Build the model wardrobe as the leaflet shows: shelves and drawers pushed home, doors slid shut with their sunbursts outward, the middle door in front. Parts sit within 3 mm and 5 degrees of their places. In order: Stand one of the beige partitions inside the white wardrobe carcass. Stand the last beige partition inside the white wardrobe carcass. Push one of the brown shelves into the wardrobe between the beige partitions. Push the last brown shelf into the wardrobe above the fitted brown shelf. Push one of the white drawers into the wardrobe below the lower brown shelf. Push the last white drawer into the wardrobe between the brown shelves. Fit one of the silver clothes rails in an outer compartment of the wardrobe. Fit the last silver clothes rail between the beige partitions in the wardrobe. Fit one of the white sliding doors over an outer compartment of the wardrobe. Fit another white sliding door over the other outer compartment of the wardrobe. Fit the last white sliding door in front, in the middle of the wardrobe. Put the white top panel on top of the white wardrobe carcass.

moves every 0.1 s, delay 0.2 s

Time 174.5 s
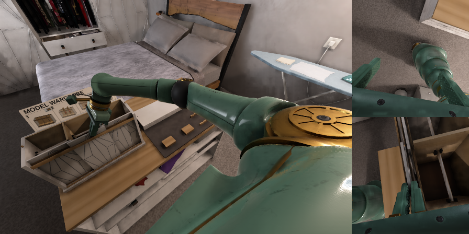C546 R414614334457584466438499578006e508565336 L400591220501600500574500567110e387540149 E457546

hold
R500499500
hold
hold
hold
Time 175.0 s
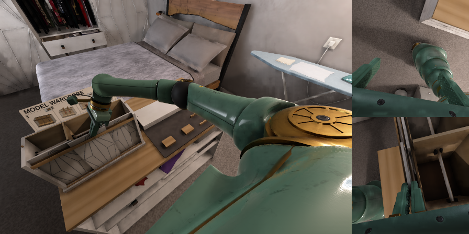C546 R414614334457584466438499578006e508565336 L400591220501600500574500567110e387540149 E457546

R500500500500500501521
hold
R501500500500500500500
hold
R500497499
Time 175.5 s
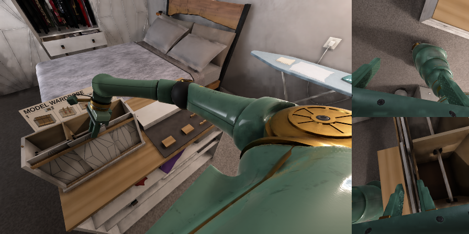C546 R414614334456583466438499579027e508565336 L400591220501600500574500567110e387540149 E457546

R500488499
R501477500
R505467503501501500500
R511463507502501500496
